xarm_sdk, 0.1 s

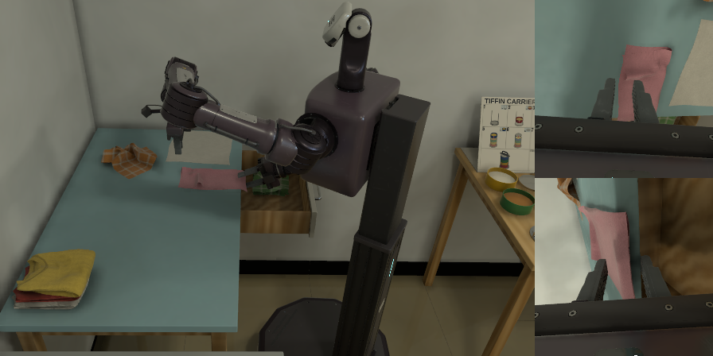R 415 -45 861, 78 50 -37, -32 -20 -93, 40. L 549 138 1041, 8 -11 -99, 54 -83 14, 21. Base. Camera -362 1160 1868, 40 -72 -57, -86 -52 4
right.set_servo_cartesian([415.2, -44.8, 861.4, -112.0, 0.2, -57.1])
right.set_gripper_position(310)
left.set_servo_cartesian([548.6, 138.1, 1041.5, 172.0, -0.3, 32.8])
left.set_gripper_position(161)
base.move(0.0, 0.0, 0.0)

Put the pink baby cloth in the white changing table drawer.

right.set_servo_cartesian([414.2, -44.6, 863.3, -112.0, 0.1, -57.1])
right.set_gripper_position(155)
left.set_servo_cartesian([548.6, 137.9, 1041.5, 172.0, -0.3, 32.8])
base.move(0.0, 0.1, 0.0)
